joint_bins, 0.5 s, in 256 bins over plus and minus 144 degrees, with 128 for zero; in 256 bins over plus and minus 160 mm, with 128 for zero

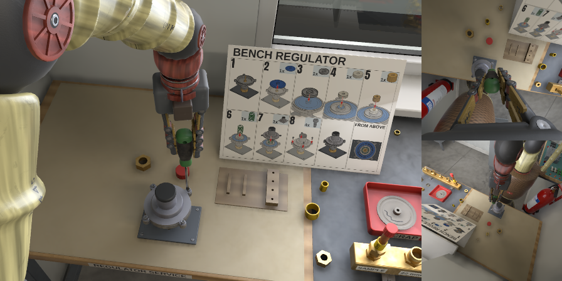R joints 12 -2 31 106 0 45 157, 484 -95 263, 1 0 -100, 18 -98 0, 30. Torso joints 253. Camera -37 -179 950, 61 4 -79, 7 -100 1

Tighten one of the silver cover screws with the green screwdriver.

128 128 128 128 128 128 73 41 128
